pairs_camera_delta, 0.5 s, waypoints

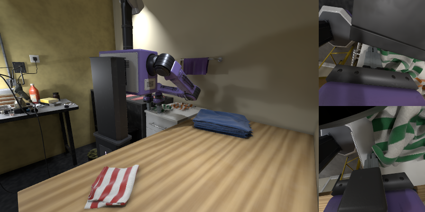R 0 51 1263, 4 95 30, 68 -24 70, 2. L -97 27 1353, 2 95 30, 60 -25 76, 2. Base. Camera 1230, 1 -97 -26

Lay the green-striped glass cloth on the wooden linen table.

R: position x=+39 y=-97 z=-45 rotation rx=+7.2 ry=-3.3 rz=+4.1 grip=+1 | L: position x=+21 y=-101 z=-28 rotation rx=-0.9 ry=+1.2 rz=-2.9 grip=+1 | base forward=+0 left=+0 turn_left=+0.0
